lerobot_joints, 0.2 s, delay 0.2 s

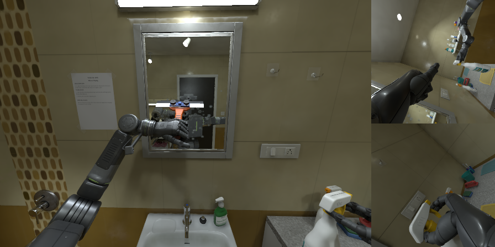R joints 111 80 -126 131 162 54 17, 505 -301 1229, 82 58 0, 58 -82 0, 56, tips 13 9 124, 23 79 126, 5 81 126, -10 43 56, -22 42 51. L joints 71 39 -20 87 110 -74 -64, 516 163 1375, 56 -57 -60, 23 80 -55, 0, tips 69 -93 79, 22 -44 73, 5 -39 68, -11 -38 68, -29 -47 77. Torso joints 395. Base. Head 18 11. Camera 82 28 1542, 93 31 -20, 32 -95 0
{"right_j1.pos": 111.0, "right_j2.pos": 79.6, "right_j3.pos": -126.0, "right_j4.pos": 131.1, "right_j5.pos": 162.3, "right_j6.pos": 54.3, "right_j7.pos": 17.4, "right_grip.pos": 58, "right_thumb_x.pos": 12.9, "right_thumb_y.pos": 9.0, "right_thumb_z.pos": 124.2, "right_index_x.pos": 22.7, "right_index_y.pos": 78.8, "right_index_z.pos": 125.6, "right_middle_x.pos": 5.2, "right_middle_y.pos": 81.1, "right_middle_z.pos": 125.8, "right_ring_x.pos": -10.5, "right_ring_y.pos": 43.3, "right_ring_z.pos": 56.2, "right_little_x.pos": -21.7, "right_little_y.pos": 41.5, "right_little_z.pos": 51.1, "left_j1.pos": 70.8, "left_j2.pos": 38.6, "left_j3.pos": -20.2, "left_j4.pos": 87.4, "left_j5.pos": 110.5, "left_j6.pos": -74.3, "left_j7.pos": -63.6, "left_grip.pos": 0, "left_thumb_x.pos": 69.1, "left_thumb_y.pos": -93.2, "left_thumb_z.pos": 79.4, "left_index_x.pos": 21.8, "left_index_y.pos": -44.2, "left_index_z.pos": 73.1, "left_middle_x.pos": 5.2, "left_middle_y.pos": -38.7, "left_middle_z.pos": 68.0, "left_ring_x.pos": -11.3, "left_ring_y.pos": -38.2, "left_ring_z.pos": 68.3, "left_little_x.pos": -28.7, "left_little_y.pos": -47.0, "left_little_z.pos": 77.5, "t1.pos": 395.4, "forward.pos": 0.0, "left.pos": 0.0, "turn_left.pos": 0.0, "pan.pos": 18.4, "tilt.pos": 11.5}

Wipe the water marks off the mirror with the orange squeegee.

{"right_j1.pos": 111.1, "right_j2.pos": 79.7, "right_j3.pos": -125.9, "right_j4.pos": 131.2, "right_j5.pos": 162.9, "right_j6.pos": 54.2, "right_j7.pos": 17.2, "right_grip.pos": 42, "right_thumb_x.pos": 20.9, "right_thumb_y.pos": 25.6, "right_thumb_z.pos": 123.3, "right_index_x.pos": 22.3, "right_index_y.pos": 73.6, "right_index_z.pos": 125.2, "right_middle_x.pos": 5.0, "right_middle_y.pos": 72.2, "right_middle_z.pos": 123.8, "right_ring_x.pos": -10.7, "right_ring_y.pos": 43.5, "right_ring_z.pos": 56.0, "right_little_x.pos": -21.3, "right_little_y.pos": 41.5, "right_little_z.pos": 51.0, "left_j1.pos": 86.0, "left_j2.pos": 37.5, "left_j3.pos": -20.5, "left_j4.pos": 74.6, "left_j5.pos": 111.6, "left_j6.pos": -83.6, "left_j7.pos": -61.6, "left_grip.pos": 0, "left_thumb_x.pos": 64.5, "left_thumb_y.pos": -95.9, "left_thumb_z.pos": 79.6, "left_index_x.pos": 22.2, "left_index_y.pos": -45.0, "left_index_z.pos": 69.1, "left_middle_x.pos": 5.5, "left_middle_y.pos": -40.5, "left_middle_z.pos": 62.7, "left_ring_x.pos": -11.4, "left_ring_y.pos": -38.5, "left_ring_z.pos": 64.4, "left_little_x.pos": -28.8, "left_little_y.pos": -46.5, "left_little_z.pos": 75.6, "t1.pos": 395.5, "forward.pos": 0.0, "left.pos": 0.0, "turn_left.pos": 0.0, "pan.pos": 18.3, "tilt.pos": 11.4}
